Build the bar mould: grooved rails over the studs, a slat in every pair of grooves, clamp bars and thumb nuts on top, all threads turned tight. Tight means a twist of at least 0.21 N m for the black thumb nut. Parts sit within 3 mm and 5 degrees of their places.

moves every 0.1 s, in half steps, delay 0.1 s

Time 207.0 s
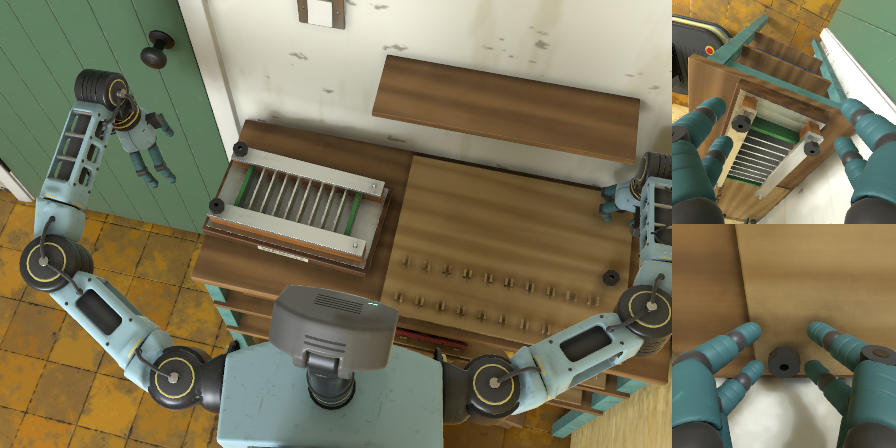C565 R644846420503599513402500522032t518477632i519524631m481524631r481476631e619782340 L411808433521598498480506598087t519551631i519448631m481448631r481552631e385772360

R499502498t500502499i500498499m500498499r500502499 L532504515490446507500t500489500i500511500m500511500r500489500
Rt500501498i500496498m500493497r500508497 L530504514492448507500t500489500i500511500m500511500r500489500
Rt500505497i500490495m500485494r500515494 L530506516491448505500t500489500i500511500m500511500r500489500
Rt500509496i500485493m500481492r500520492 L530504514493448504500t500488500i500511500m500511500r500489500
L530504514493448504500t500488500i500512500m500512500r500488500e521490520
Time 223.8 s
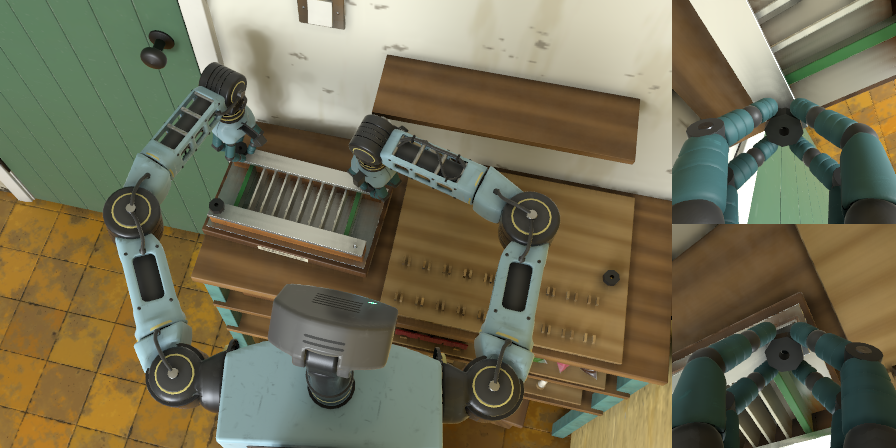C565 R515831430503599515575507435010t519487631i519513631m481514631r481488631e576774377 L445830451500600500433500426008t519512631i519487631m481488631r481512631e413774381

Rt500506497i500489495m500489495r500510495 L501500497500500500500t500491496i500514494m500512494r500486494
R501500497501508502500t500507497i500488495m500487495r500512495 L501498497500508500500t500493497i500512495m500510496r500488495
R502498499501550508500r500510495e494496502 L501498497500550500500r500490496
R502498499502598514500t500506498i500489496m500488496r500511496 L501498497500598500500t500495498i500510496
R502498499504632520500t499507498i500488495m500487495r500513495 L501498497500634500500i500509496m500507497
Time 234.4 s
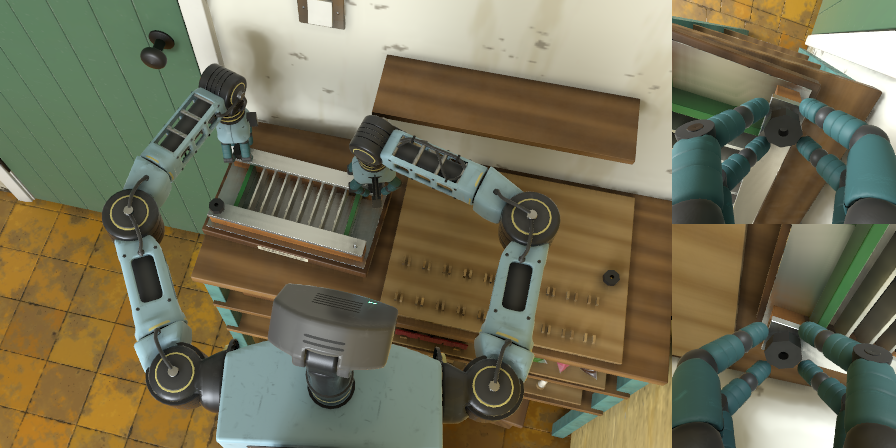C565 R515831430504599515404508472023t519480631i519519631m481520631r481481631e576774377 L445831451500600500473500596023t519520631i519481631m481480631r481519631e413776381

R501498497495352478500e498498501 L501498497500350500500e509492503
R501498497495352478500 L501498497500350500500
R501498497495352477500 L501498497500350500500
R499498498495352477500e494500502 L501498497500350500500
R499498498495352478500t500505500i500495500m500495500r500505500 L499498498500350500500t500494500i500505500m500505500r500495500
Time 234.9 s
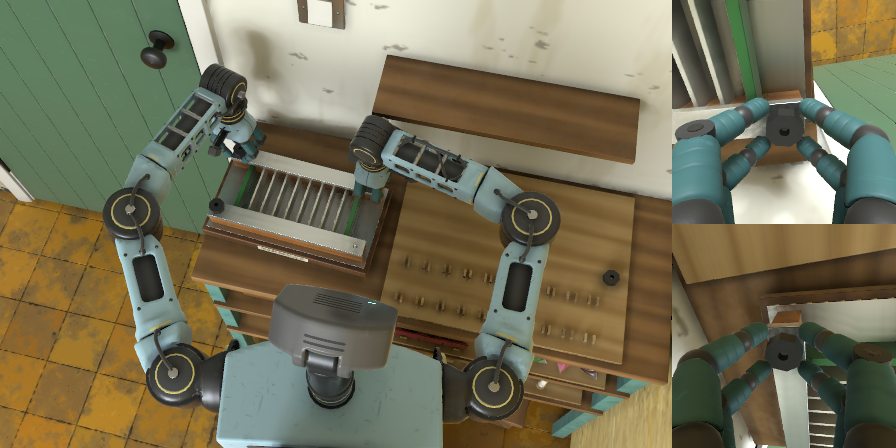C565 R516831430503599515484515402023t519480631i519519631m481520631r481481631e576774377 L445831451500600500401500517023t519520631i519481631m481480631r481519631e413774381

R501498497495350478500 L499498498500350500500
R501500497496368480500t500505500i500495500m500495500r500505500e498502501 L501498496500366500500t500494500i500505500m500505500r500495500
R501500497499450492500t500505500i500495500m500495500r500505500 L501498496500450500500t500495500i500505500m500505500r500495500
R501500497502546508500t500501500i500498500m500498500r500502500 L501500497500546500500t500499500i500504500m500505500r500496500
R501498497505616517500t500503498i500494497m500494497r500506497e498498501 L501500497500618500500t500495498i500506498m500506498r500494498
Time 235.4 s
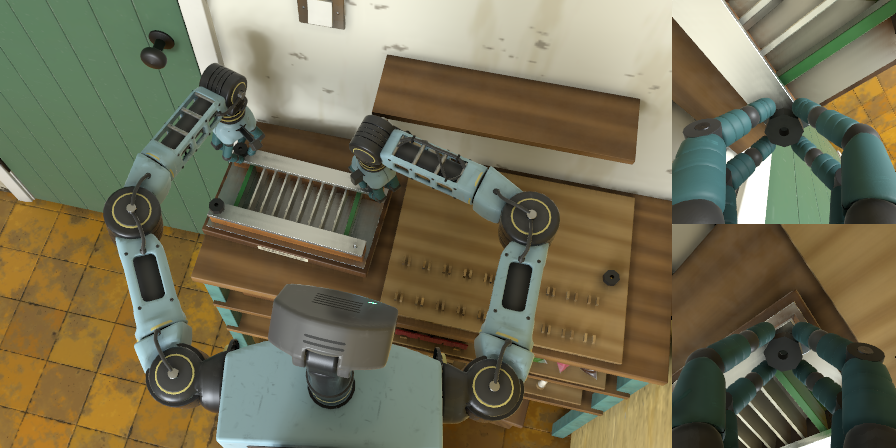C565 R515831430504599515565509424011t519486631i519514631m481514631r481486631e576774377 L445831451500600500423500436011t519513632i519486631m481486631r481514631e413774381

R501498497505642522500t500509497i500488495m500487495r500512495 L501500497500644500500t500490496i500513495m500512495r500487495
R499498498505648522500t500511496i500484493m500483493r500517493 L499498498500650500500t500488495i500516493m500516493r500483492
R499498498505648523500t500510496i500484493m500484493r500517492e498500501 L499498498500650500500i500513494m500514494r500485493
R501496497507648523500t500510496i500484493m500485493r500517492 L501498497500650500500t499493497i500511495m500511495r500489495
R501496497507648523500t499509496i500485493 L501498497500650500500t499495498i500509496m500508496r500491496
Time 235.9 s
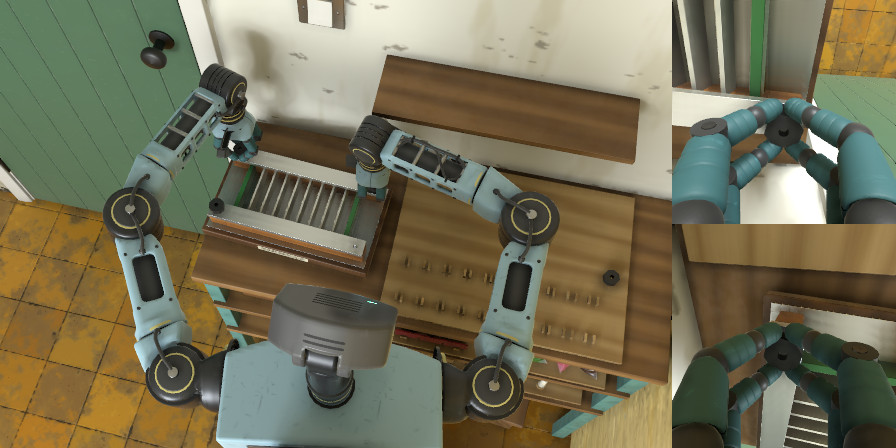C565 R515831430504599515462515409000t519491629i519508629m481508629r481491630e576774377 L445831451500600500408500539000t519507630i519491630m481492630r481508630e413775381

R501496497505650523500t499508497i500487494r500515493e498500501 L501498497500650500500t499496499i500507497m500506498r500493497
R501496497505650523500t499507497m500487494r500514493 L501498497500650500500t499497499i500506498m500505498r500494498
R501496497505648523500t500506498i500489496m500488495r500513494 L501498496500650500500t499498499i500505498m500504498r500495498
R501496497507648523500i500490496m500489495r500512494e500500500 L501498496500652500500i500504499m500504499r500496499
R501498497507648523500t499505498m500490495 L501498496500652500500t499499500i500503499m500503499r500497499
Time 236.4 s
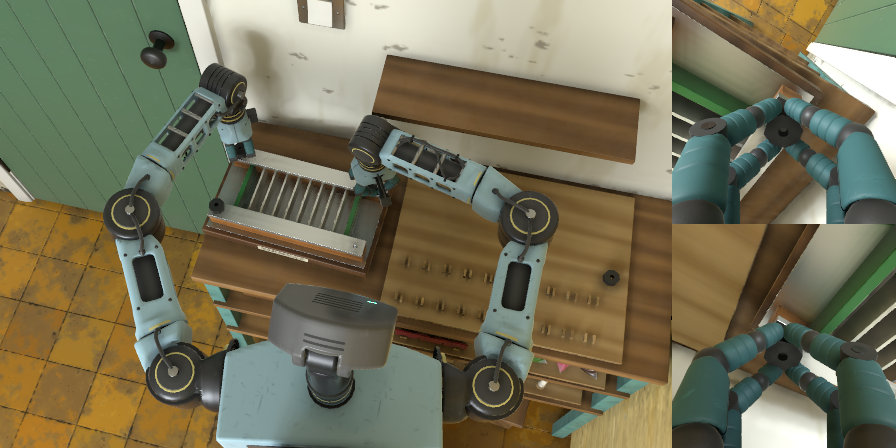C565 R515831430504599514400505495000t519492629i519508629m481508630r481491631e576774378 L445831451500600499496501600002t519508630i519490630m481490630r481509630e413776381

R501498497507648523500t499504499i500491497m500491496r500510496 L501498497500650500500m500502499
R501498497507648523500t499503499i500492497m500492496r500509496e500502500 L501498497500650500500i500503499m500502499r500497499
R501498496507648523500i500493497m500493496r500508496 L501498497500650500500t500499499i500502499r500498499
R501498496507650523500t499502500i500494498m500493497r500507497e500498500 L499498496499650498500t499500500m500501500r500499500
R501498497507650523500m500494497r500506497 L499498498499650498500i500501500
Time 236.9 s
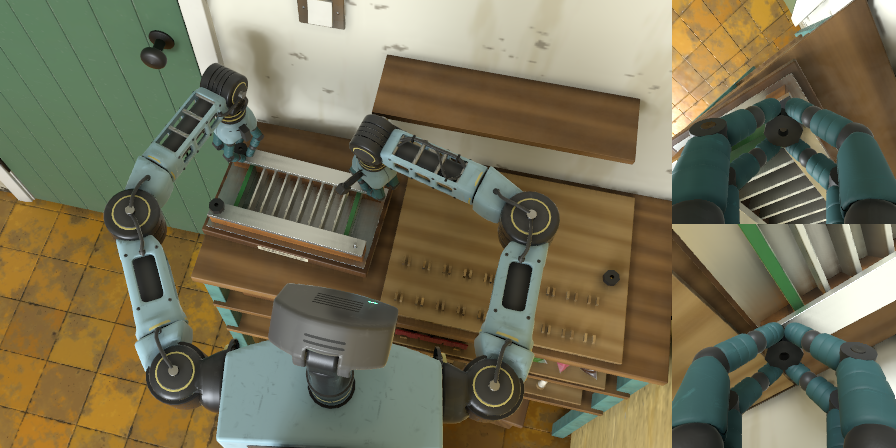C565 R515831430503599514442490581000t519492629i519508630m481509631r481491630e576774377 L445831451499600499583501556003t519509630i519490631m481490630r481509631e413777381

R501498497507648521500i500494498m500494497r500505498e496498501 L499498498499650498500
R501498497507648521500t500501500i500495498m500495498 L501498497502650499500
R501498497507648521500i500496498m500496498r500503499 L501500497502650499500
R501498497507648523500t499500500i500497499m500497499r500501500e500500500 L501500497500650500500
R501498497507648523500t499500500i500498499m500498499 L501500497500650500500r500499500
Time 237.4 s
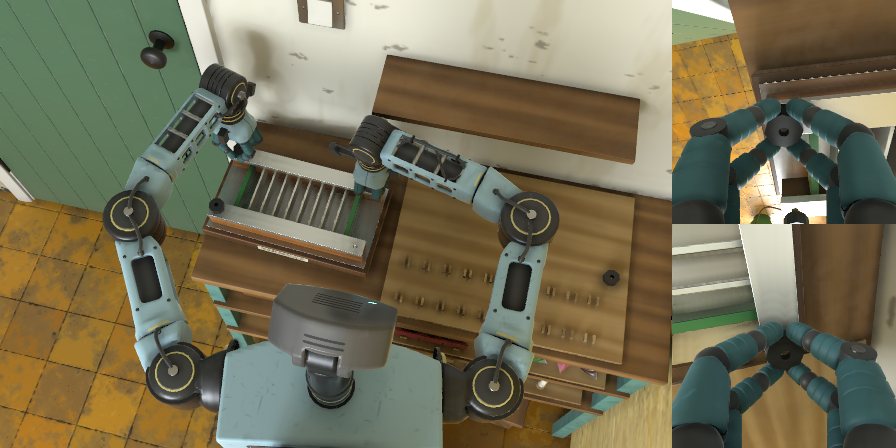C565 R515831430504599514549485586002t519492630i519510631m481509631r481492630e576774377 L445831451500600500587500450003t519509631i519490631m481490631r481510631e413777381

R501498497507648523500t499499500r500500501 L501500497498650501500t500501500m500500499
R501498497507650523500t500497500i500500499m500501499r500497500e498498501 L501498497500650500500t500503500i500498500m500498500r500502500
R501498497507634521500t500493501i500505500m500506501r500493501 L501498497500636500500t500507500i500494500m500494500r500506499
R501498497503554510500t500491501i500508500m500509501r500490501 L501498497500554500500t500509500i500491500m500492501r500509500
R501498497500462494500t500492500i500508499m500510501r500490501 L501498497500462500500t499508500i500491500m500491501r500509500e507494502
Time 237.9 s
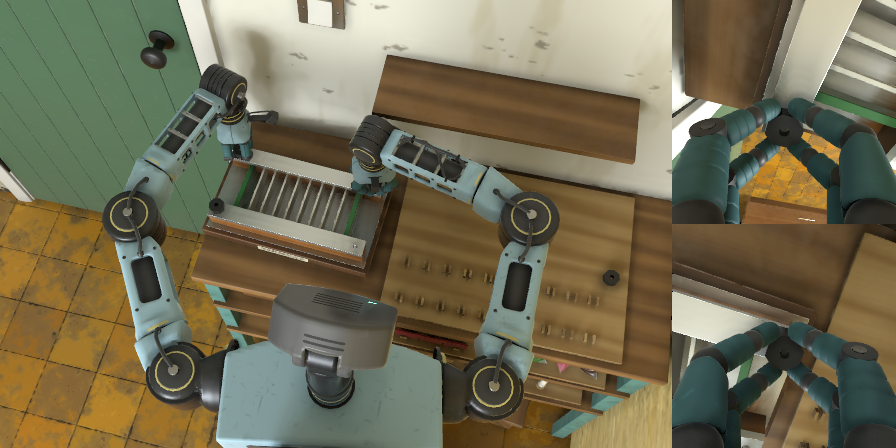C565 R515831430504599515599498487010t519486631i519513631m481512630r481489630e576774377 L445831451500600500486500401010t519514631i519487631m481487630r481513631e412778381

R501500497497392484500i500507500m500508501r500492501 L501498497500392500500i500495500
R501500497496368480500m500503500r500497500 L501498497500366500500m500497500r500502500
R499500498496362480500i500501500e496498501 L499498496500360500500
R501498497495362478500 L499498498500360500500
R501498497495362478500t500501500 L499498498500360500500
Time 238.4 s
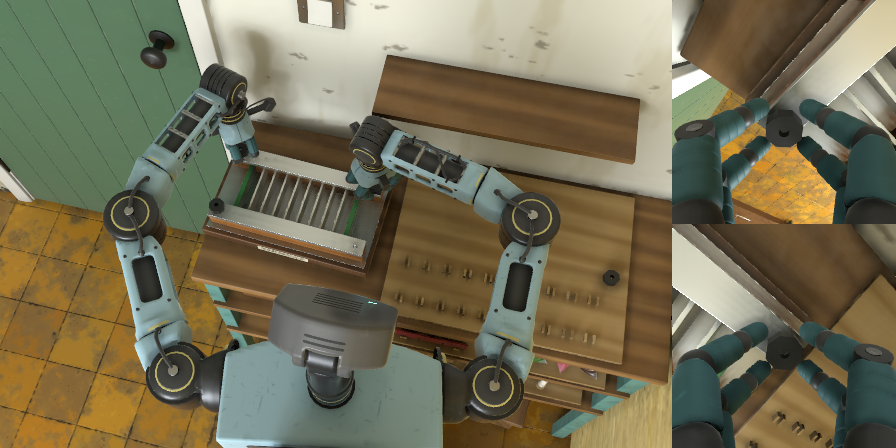C565 R515831430503599515585489552024t519480631i519520631m481520631r481481631e577774377 L445831451500600500552500414023t518520631i519481631m481480631r481519631e413777381

R501498497495362478500 L501498497500360500500
R499498498496362480500e498500501 L501498496501360502500
R501498497496362480500 L501498496501360502500
R501498497495362478500 L501498497503362501500
R501498497495362478500e496500501 L501498497502362499500
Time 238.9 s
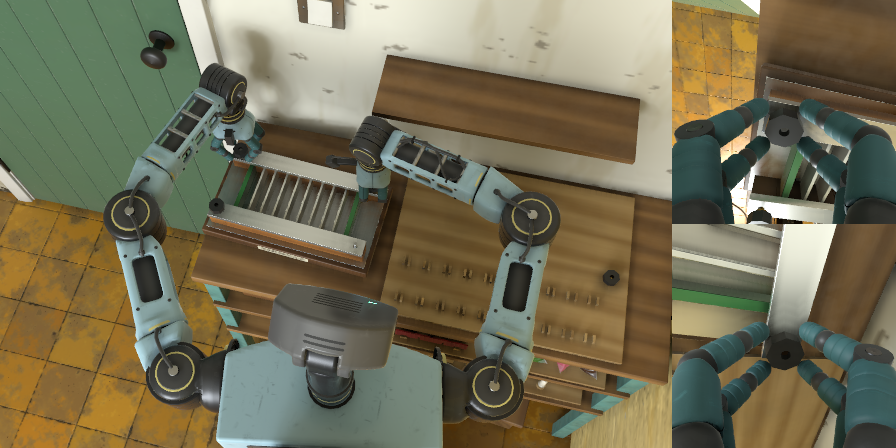C565 R515831430503599515486485598023t519481631i519520631m481520631r481481631e577774377 L445831451500600499599500513023t518520631i519481631m481480631r481519631e413777381

R500500500495362478500 L501498497500360500500
R500500500495362478500 L501498496500360500500
R499500498495362478500e496498501 L501498497500360500500e507492502
R501498497495362478500 L501498497501360502500
R501498497495362478500 L501498497500360500500
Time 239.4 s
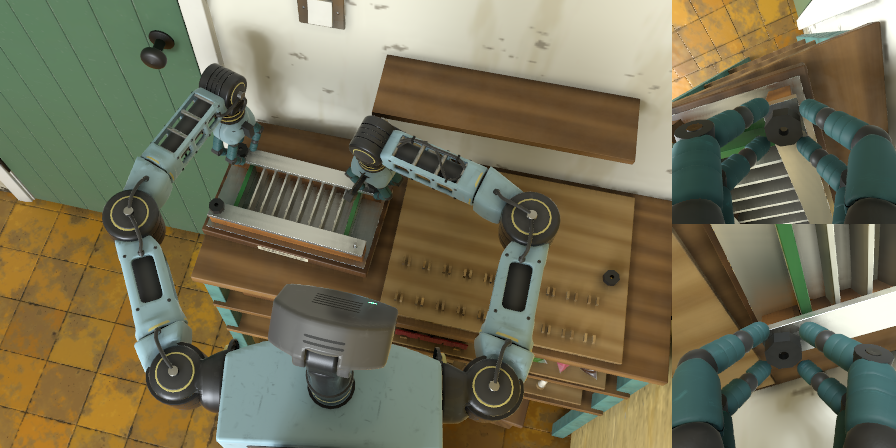C565 R515831430504599515407498537023t519481631i519520631m481520631r481481631e576773377 L445831451500600500539500592023t518520631i519481631m481480631r481519631e413776381

R501498497495362478500t500504500i500495500m500495500r500504500 L501498496500360500500t500495500i500504500m500505500r500495500
R501500497495362478500e496500501 L501498497500360500500t500491500
R501500497496370480500t500504500m500495500r500504500 L499498498500368500500t500496500i500504500r500495500
R501498497496408487500t500504500i500495500m500495500r500504500 L499498498500408500500t500496500i500504500m500505500r500495500
Rt500504500i500495500m500495500r500504500 L501498497500452500500t500501500i500504500m500505500r500496500
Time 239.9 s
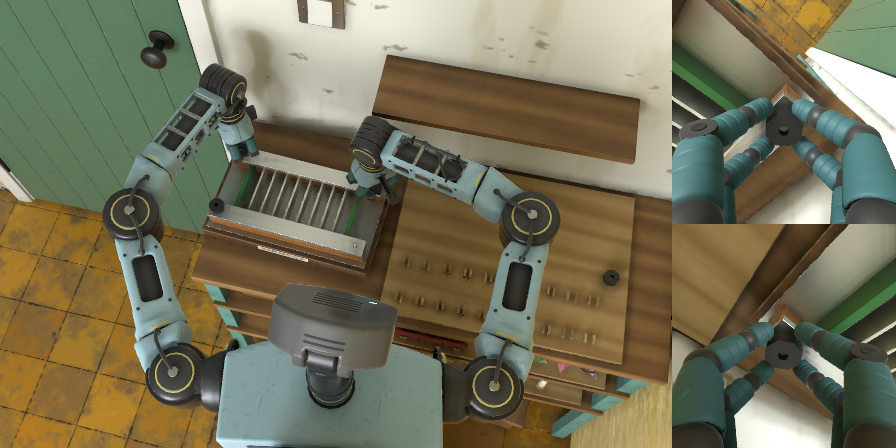C565 R515831430504599515415511448015t519485631i519516631m481515631r481484631e576774377 L445831451500600500449500586014t518514631i519484631m481484631r481515631e413775381

R501498497499486498500r500505500 Li500504500
Rt500504499i500494498m500493497r500507498 Lt500497499i500504498m500505498r500495498
Rt500507497i500488495m500487494r500512495 Lt500491497i500511495m500511495r500489495
R501500497501508502500t499509496i500487494m500485493r500513494 L501500496500508500500t500487495i500517492m500517492r500482492
R501498497502546506500t499507497i500489495m500487495 L501498496500548500500t500488495i500517492m500517492r500483492
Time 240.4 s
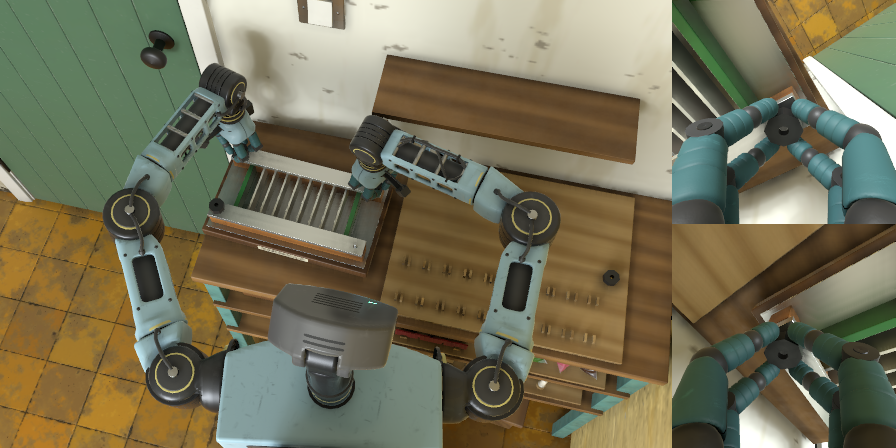C565 R515831430503599515428513432004t519490630i519510630m481511631r481489631e576774377 L445831451500600500432500573008t518512630i519488630m481489630r481510630e413775381

R501498497504590513500t499505498i500491496m500490496r500510496e496498501 L501498496500592500500t500491496i500513494m500512494r500488494
R501498497505622517500 L501498497500624500500t500494498i500510496m500509496r500490496
R501498497505634522500t500506498i500490496m500489495r500510496 L501498497500636500500t500493498i500511495m500511495r500489495
R501498497505638522500i500489495m500487494r500512495e498500501 L501498497500640500500t500492497i500513494m500513494r500487494
R501498497505638522500t500507497i500488494m500486493r500513494 L501498496500640500500t500491496i500515493m500514493r500485493
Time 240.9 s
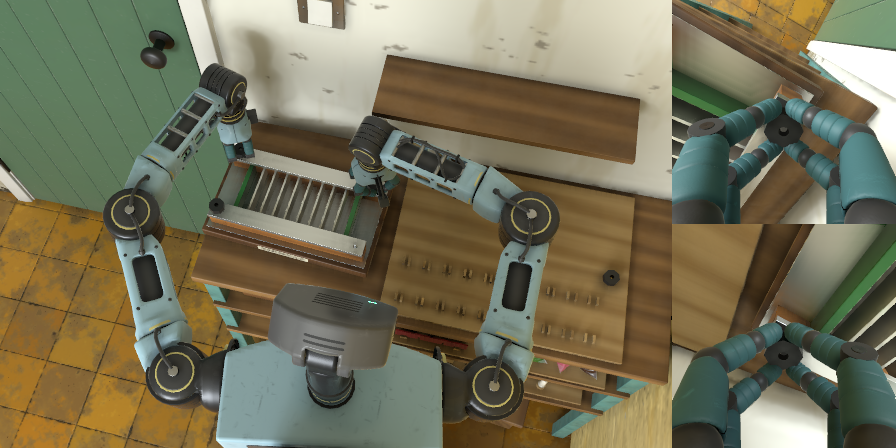C565 R515831430504599515400504497000t519491629i519508630m481509630r481491630e576774377 L445831451500600499499501600002t519508630i519490629m481492629r481508630e413776381

R501496497507638521500i500489495m500486494 L499498496502640499500t499492497i500514494m500513494r500486494
R501496497507638521500t499505498m500487494r500511495e498500501 L499498496502640499500t499494498i500513495m500512495r500488495
R501496496507638521500i500490496m500488495r500510496 L499498498500640500500i500511495m500511495r500489495
R501496497505638522500i500491496m500489495r500509496 L499498498500640500500t499495498i500510496m500510496r500490496
R501496497505638522500t500504499m500489495r500508496e498500501 L501498497500640500500t499496499i500508497m500508497r500492497
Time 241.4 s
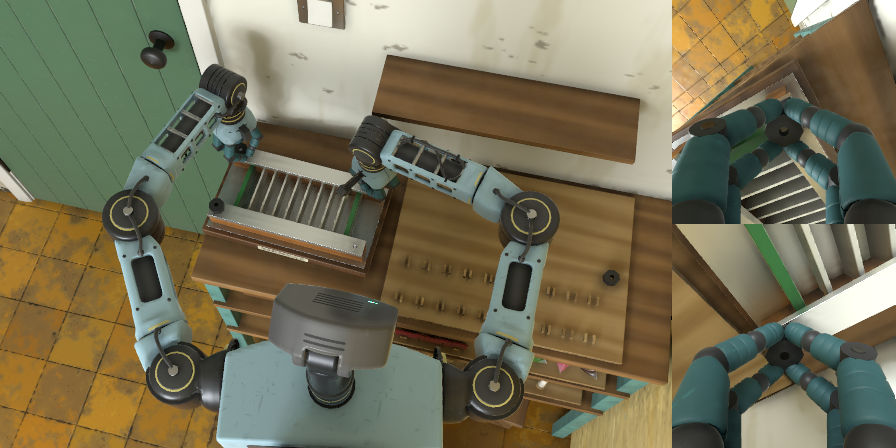C565 R515831430504599515447490584000t519492629i519509630m481509631r481492630e576774377 L445831451500600500586500551001t519508630i519491630m481492630r481508630e413777381

R501498497507640521500i500491496m500490495r500507497 L501498497500640500500t499497499i500506498m500506498r500494497
R501498497507640521500t500503499i500492497m500491496r500506498 L501498497500640500500t500498499i500505498m500505498r500495498
R501496497507638523500i500493497r500505498e502498499 L501500497500640500500t500499500i500504499m500503499r500497499
R501496497507638523500t499502499i500494497m500493497r500504499 L501500497499640498500i500503499m500502499r500498499
R501498497507638521500t499502500m500494498r500503500 L501500497499640498500t499500500i500502499
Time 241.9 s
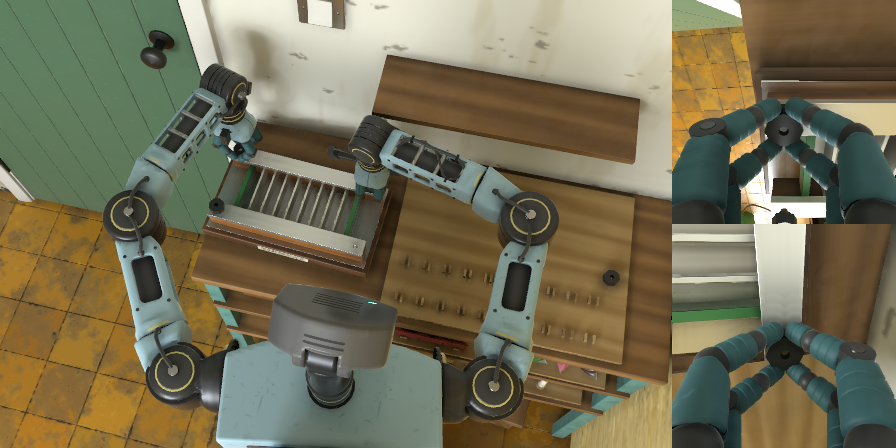C565 R515831430504599514538485591001t519492630i519509631m481509630r481493629e576774377 L445831451499600500592500460002t519508630i519490630m481491630r481509630e413777381

R501498497507638521500t499501500i500495498m500495498r500502500 L501500497500640500500i500502500m500501500r500499500
R501498497507638521500i500496498e498500501 L501500497500640500500t499500500i500501500
R501498497507638523500t500499499i500499498m500499499r500498500 L501500497500640500500t499502500i500499500m500498500r500501500
R501498497506624519500t500494500i500505499m500505500r500492501 L501500497500624500500t499507500i500495500m500493500r500506500e508494504
R501498497502546508500t500491501i500509500m500510501r500489502 L501500497500546500500t499510500i500492500m500490500r500509500
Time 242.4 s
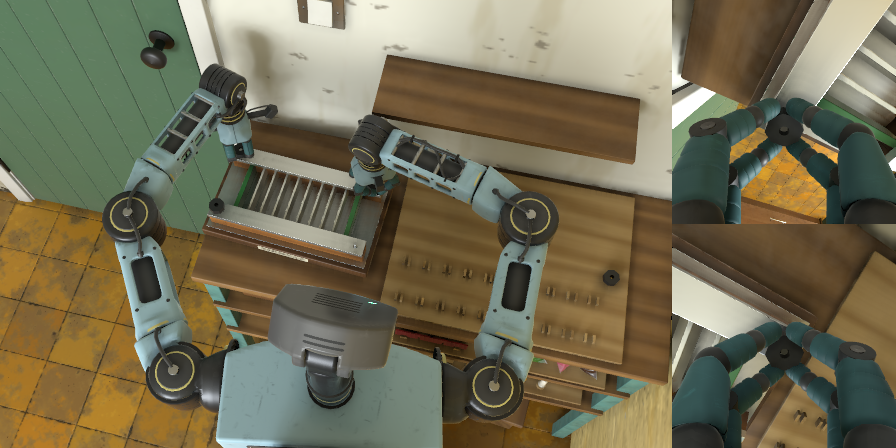C565 R515831430504599514599494513003t519491630i519510631m481509630r481492629e576774377 L445831451500600500511500401004t519509630i519489631m481491630r481510631e413778381

R501500497500456494500t499491501i500509500m500510501r500489502 L501498497500456500500t500510501i500492500m500489501r500509500
R501500497497390484500i500509501m500510501r500490502e498498501 L501498497500388500500t500507501m500490501
R501500497498366480500i500504501m500504501r500496501 L501498497500364500500t500502500m500496500r500503500
R501498497495360478500i500501500m500501500r500499500 L501498496500358500500m500499500
R499498498495358478500 L499498496500358500500t500499500m500501500
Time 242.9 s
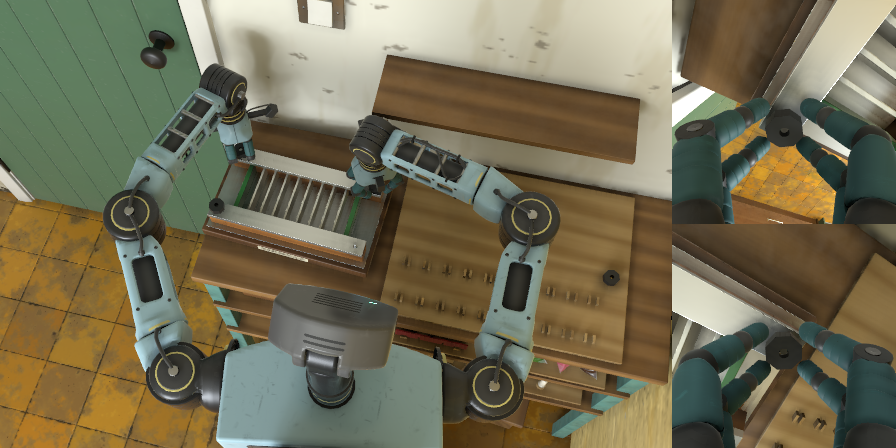C565 R516831430504599515589490544024t518480631i519520631m481520631r481480631e576774377 L445832451500600500544500410024t519520631i519481631m481480631r481519631e413777381

R499498498495358478500t500501500e496500501 L499498496500358500500
R501500497496360480500 L501498497501358502500
R501500497496360480500 L501498497501358502500
R501498497495360478500e496498501 L501498497501358502500
R501498497495360478500 L501498497500358500500
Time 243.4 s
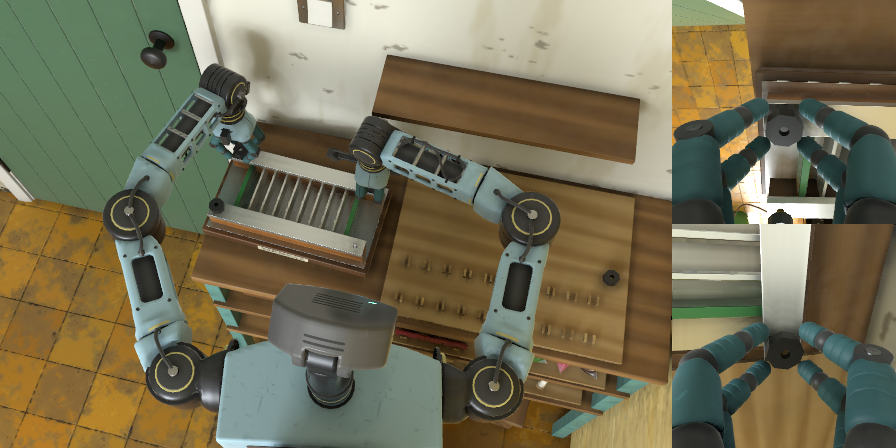C565 R515831430503599515504485599023t518481631i519520631m481520631r481480631e577774377 L445831451500600500600500495023t519520631i519480631m481480631r481520631e413776381

R499498498495360478500 L501498497502358499500
R499498498495360478500e496500501 L501498497502358499500
R502500499495360478500 L501498497501358502500
R501500497495360478500 L499498498500358500500
R501500497495360478500t500505500i500495500m500495500r500505500e496500501 L499498498500358500500t500495500i500505500m500504500r500496500
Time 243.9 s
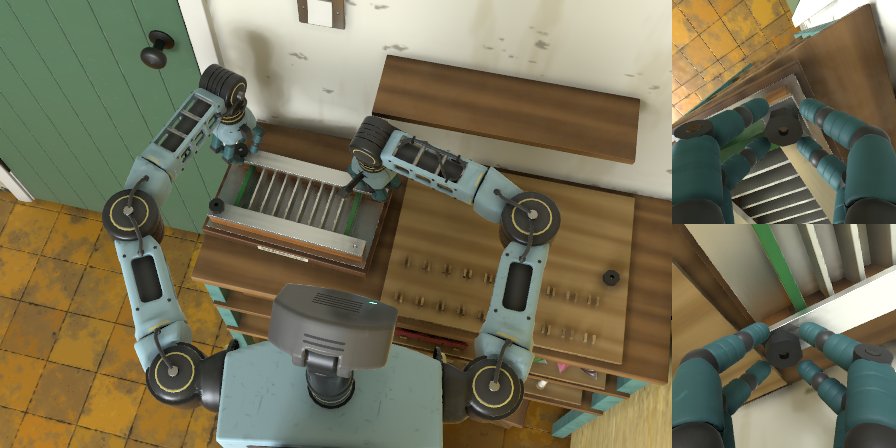C565 R515831430503599515414495551022t518481631i519520631m481520631r481480631e577774377 L445831451500600500553500585023t519520631i519480631m481480631r481520631e413776381

R501498497495360478500 L501498497500358500500i500509500
R499498498496374480500t500505500m500495500 L501498496500372500500t500495500i500504500m500504500r500496500
R501498497498452492500t500505500i500495500m500495500r500505500 L501498496500452500500t500495500i500504500m500504500r500496500
R501500497502542506500i500495500m500495500r500505500e494496502 L501498497500542500500t500496500i500499500m500504500r500496500
R501500497505610515500t500502499i500497499m500497499r500503499 L501498497500612500500m500504500r500496500
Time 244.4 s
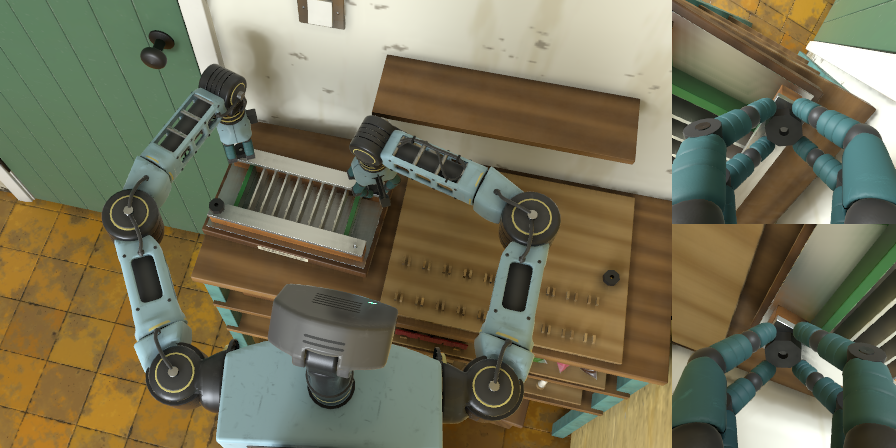C565 R515831430503599515403507477010t518487631i519514631m481514631r481486631e576774377 L445831451500600500478500598010t519513631i519486631m481486631r481515631e413776381

R499498498504634520500t500506497i500492497m500491496r500508497 L501498497500636500500t500498499i500504499m500502499r500497499
R499498498505640522500t500510495i500487494m500484493r500513494 L501500497500642500500t500493497i500513496m500510496r500489496
R501498497505642523500t500511495i500486493m500483492r500514493e500500500 L501498497500642500500t500489495i500519492m500515493r500483492
R501498497507642523500t500511495m500482491 L501498497500644500500t499494497i500512495m500510496r500489495
R501496497507642521500t500510496i500486493m500482491r500515493 L499498498500644500500t499495498i500512495m500509496
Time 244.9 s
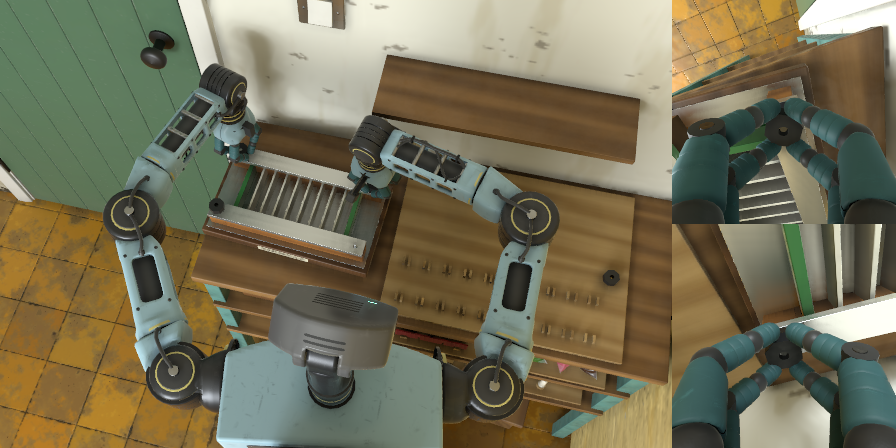C565 R515831430504599515421494560001t519491629i519508629m481512631r481491629e576774377 L445832451500600499562500579001t520507629i519490630m481491629r481509630e413777381

R501496497505640522500r500513494 L499498498502644499500
R499496498505640522500e498500501 L499496498502644499500m500508496e502496499
R499496498505642523500 L500496500502644499500t498497499i500512495m500506497
R499494498507638521500i500490495m500486494r500509496 L504496499500640500500t497500500i500510496m500502499r500493497
R501494497505612517500t499507498i500491496m500487495r500507497 L504496499500612500500i500508497r500493498
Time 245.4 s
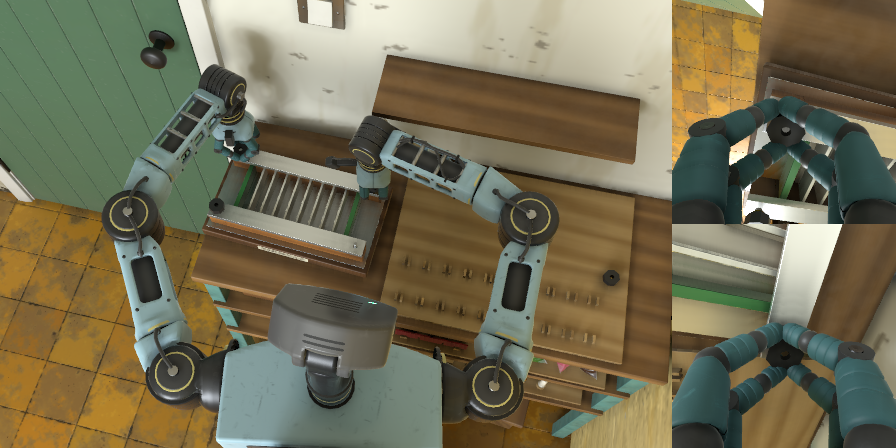C565 R515832430504599514514485598000t519493629i519506629m481509629r481495628e576774377 L445832451500600500599500484000t521502628i519490630m481497627r481510629e412777381

R502496499504582513500t499506498i500492496m500488495r500506498e498498501 L504496499500582500500t497503502i500507498m500495502r500496499
R501500497499466496500i500491495r500507498 L501498497500466500500
Rm500487495 Lm500494503
Rr500508497
R501500497 Lt498502500m500499501r500496499
